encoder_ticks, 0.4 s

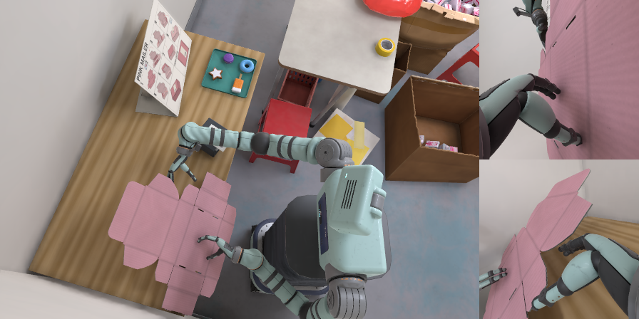R joints 49 27 1 50 120 -98 17, 585 -178 917, -38 78 -50, 89 46 4, 81, tips 13 -10 103, 18 87 105, 3 90 105. L joints 9 13 -40 98 -69 -32 49, 486 54 818, 89 21 -41, -43 72 -55, 72, tips 10 3 104, 18 -82 105, 3 -82 106. Torso joints 253. Base. Camera 473 256 2380, -7 -35 -93, -100 -3 8
2607,2350,2054,2615,3418,931,2243,81,13,-10,103,18,87,105,3,90,105,2145,2195,1592,3164,1264,1682,2610,72,10,3,104,18,-82,105,3,-82,106,253,0,0,2048

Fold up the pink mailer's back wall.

2611,2337,2043,2637,3402,949,2262,81,13,-11,103,18,89,104,3,90,105,2165,2201,1595,3178,1442,1663,2473,57,29,-3,105,19,-77,106,4,-81,106,252,0,0,2048
